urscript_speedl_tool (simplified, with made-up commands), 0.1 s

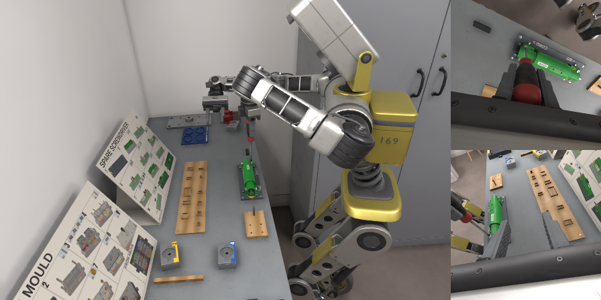R -83 566 1165, -5 47 -88, -100 0 5, 50. L 63 578 1072, 0 100 0, 23 0 -97, 29. Base. Camera 758, -4 52 85, 100 7 0

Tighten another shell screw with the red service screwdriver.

right: speedl(in_tool([0.000, 0.000, 0.000, 0.00, 0.00, 0.00]), a=5)
right: rq_move(138)
left: speedl(in_tool([0.000, -0.002, 0.038, 0.00, 0.00, 0.18]), a=5)
left: rq_move(204)
set_base([0.000, 0.000, 0.00])
